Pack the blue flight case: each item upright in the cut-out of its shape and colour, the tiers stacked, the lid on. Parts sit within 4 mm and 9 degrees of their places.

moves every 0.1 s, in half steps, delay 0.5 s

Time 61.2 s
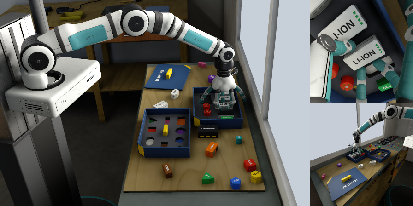C532 R559717592501600501493501400043t500471646i600468639m517524646r483523646l399467639e471606566

R496452499t500491500m505508500r495508500
R497440499t500490500m507509500r494509500
R496446499t500489500m507510500r493510500
R497466499t500489500m507510500r493510500
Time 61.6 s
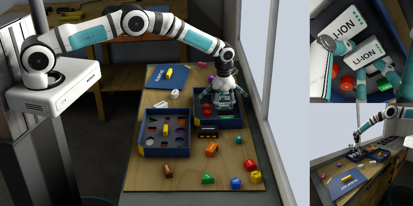C532 R559717592501600501493501400043t500471646i612464630m517524646r483524646l389464631e471605566

R497486499t500488500m507510500r493510500
Rt500488500m507510500r493510500
Rt500490500m506508500r494508500
Rt500494500
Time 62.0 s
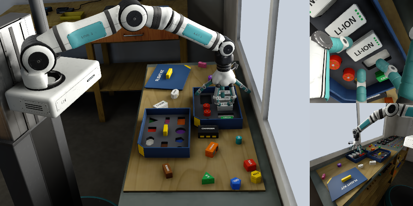C532 R559708592501600501493501400062t500460646i612463630m523532646r477531646l388464629e470598566

hold
Rt500520500i504499496m494491501r507491501l503501502
Rt500509505i493503506m495493502r505493502l514504511
Rt500513503i488504510m495493502r505493502l515504511
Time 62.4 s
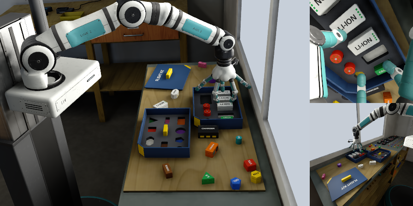C532 R559705592501600501493501400091t500446646i612463630m531543646r469543646l388464629e469597566

Rt500522496i486505512m495493501r505492501l515505510
Rt500531489i485505510m494492500r506491500l516505509
Rt500529489i486505509m494491500r507491500l516505508
Rt500523489i490503506m494491500r507491499l516505507
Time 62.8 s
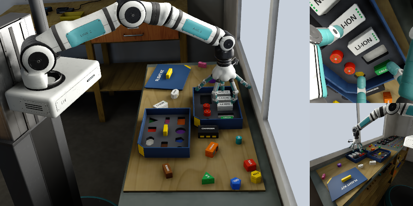C532 R559705592501600501493501400087t500451647i614463628m531543647r469543647l389464630e469597566

Rt500519490i491503504m494491499r507491499l513504505
Rt500518489m493491498r506491498l509503503
Rt500517489i495501502r504494499l507502501
Rt500516488i494502502m497496499l505502500
